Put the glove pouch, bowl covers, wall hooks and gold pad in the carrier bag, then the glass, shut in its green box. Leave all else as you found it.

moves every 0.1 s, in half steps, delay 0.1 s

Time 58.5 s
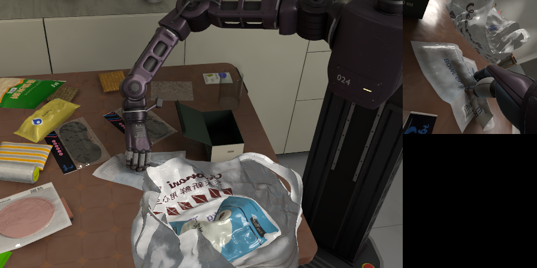C541 R471731487485599494537500407000t515547602i517560605m503555607r489551602l477553592e504651549

hold
hold
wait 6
R501504502
R499502504
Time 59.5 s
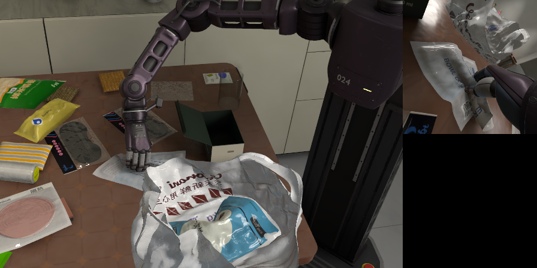C541 R471731487485599494537500407000t515547602i517560605m503555607r489551602l477553592e504651549

R496498507
R494494509
R491488512m500488495
R488484514
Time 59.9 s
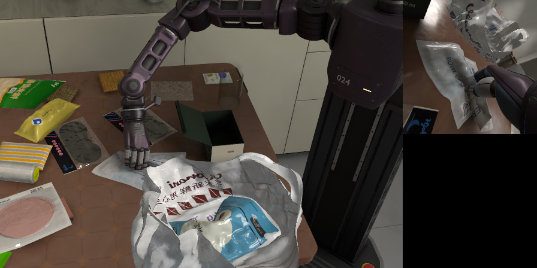C541 R470730489486599494537500407000t516547602i517560605m503554607r489551602l477553592e505650550

R488480514
R489478512i500488497l500499500
R491472510
R494468509
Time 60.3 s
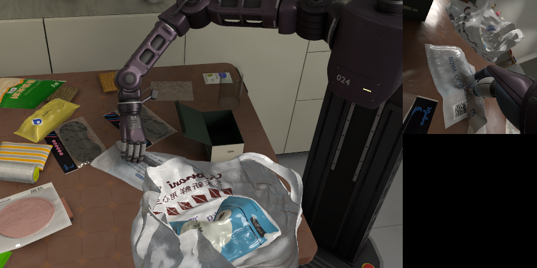C541 R467726491485599494537500407000t516548602i517561605m503551606r489551602l477552592e505649552

R496466507
R495466505
R497468503
R497472503
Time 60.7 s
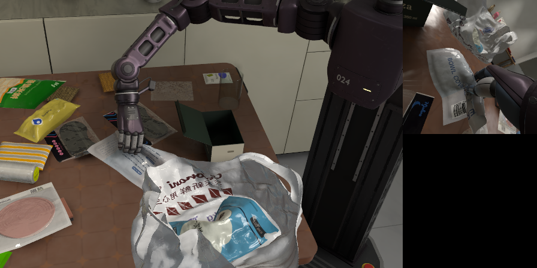C541 R466720492485599494537500407000t517548602i517561605m503551605r489551602l477552592e505646554

R499480504
R500486502
hold
Rt499518490
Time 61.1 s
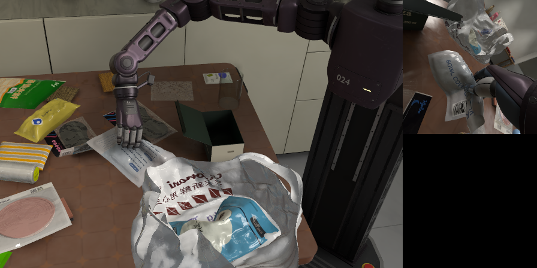C541 R465717493485599494537500407000t517548602i517561605m503551605r489551602l477552592e506646555

hold
hold
hold
hold
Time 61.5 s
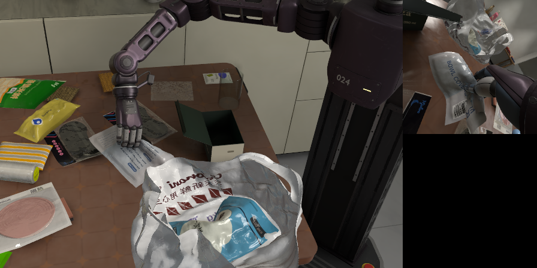C541 R465717493485599494537500407000t518548602i516561605m503550605r489551602l477552592e506646555

hold
hold
hold
hold
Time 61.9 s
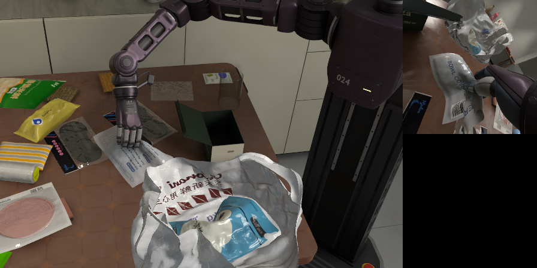C541 R465717493485599494537500407000t520549601i516561605m503549605r489551602l477552592e506646555

hold
hold
hold
hold
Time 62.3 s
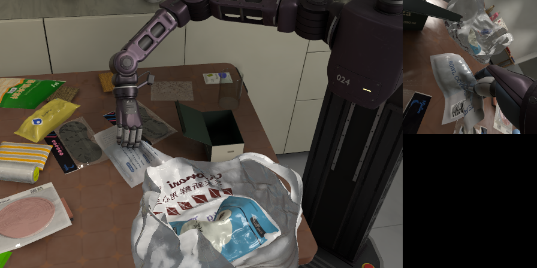C541 R465717493485599494537500407000t520550601i516561605m503549605r489551602l477552592e506646555

hold
hold
hold
hold
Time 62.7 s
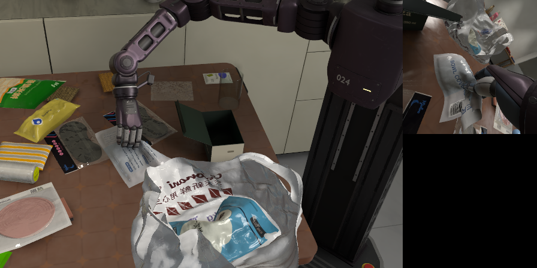C541 R465717493485599494537500407000t521550601i516561605m503548604r489551602l477552592e506646555

hold
hold
Rm501495498
hold
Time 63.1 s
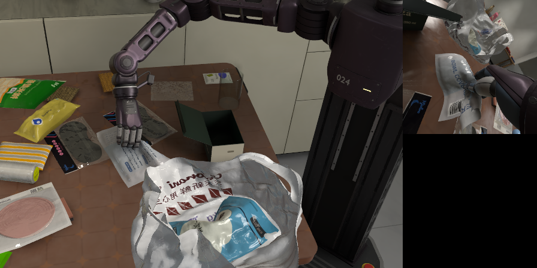C541 R465717493485599494537500407000t521550601i516561605m503548604r489551602l477552592e506646555

hold
hold
hold
hold
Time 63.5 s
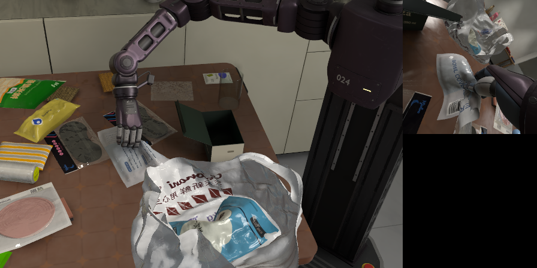C541 R465717493485599494537500407000t522550601i516561605m504548605r489551602l477552592e506646555

hold
hold
Rr500499500
hold
